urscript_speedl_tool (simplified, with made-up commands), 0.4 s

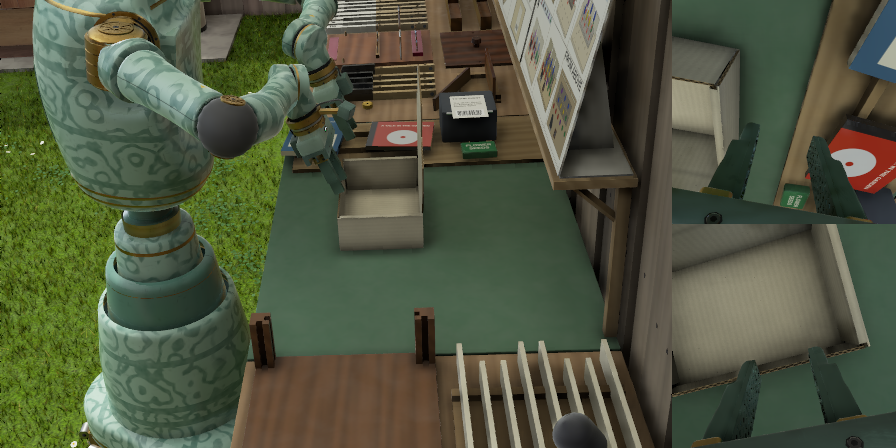R -53 849 1582, 37 93 -3, -9 1 -100, 40. L -29 848 1804, 37 93 -3, 9 -1 100, 40. Base. Camera 1759, -3 51 86, 100 7 0

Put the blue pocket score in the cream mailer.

right: speedl(in_tool([-0.096, -0.219, -0.038, -0.03, -0.13, 0.07]), a=5)
right: rq_move(163)
left: speedl(in_tool([0.067, 0.219, -0.024, 0.01, 0.31, 0.06]), a=5)
left: rq_move(163)
set_base([0.000, 0.000, 0.000])
